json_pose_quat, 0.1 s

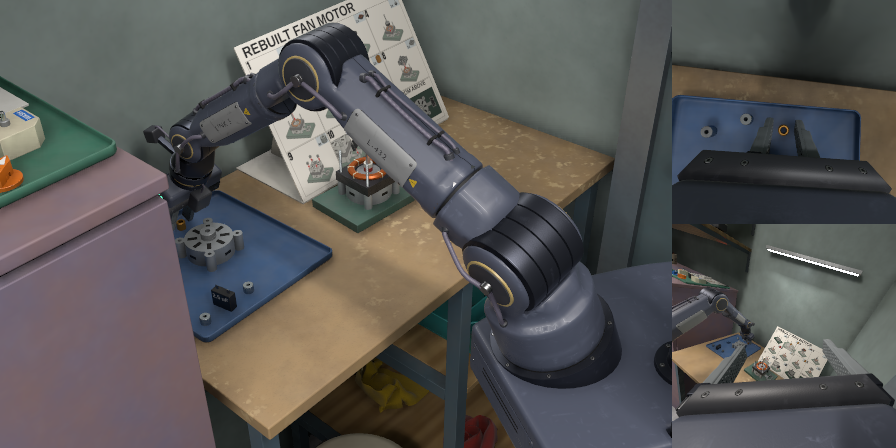R 349 -120 489, 55 83 -7, 78 -48 39, 110. L 588 588 25, 37 24 -90, 54 -84 0, 30. Base. Camera -668 588 857, 80 -18 -58, -25 -97 -5
{"right": {"position": [0.349, -0.120, 0.489], "rotation": [0.197, -0.560, -0.470, -0.653], "gripper": 0.110}, "left": {"position": [0.588, 0.588, 0.025], "rotation": [0.062, -0.935, -0.275, -0.216], "gripper": 0.030}, "base": [0.000, 0.000, 0.000]}

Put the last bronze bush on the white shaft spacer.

{"left": {"rotation": [0.063, -0.935, -0.275, -0.216], "gripper": 0.009}}
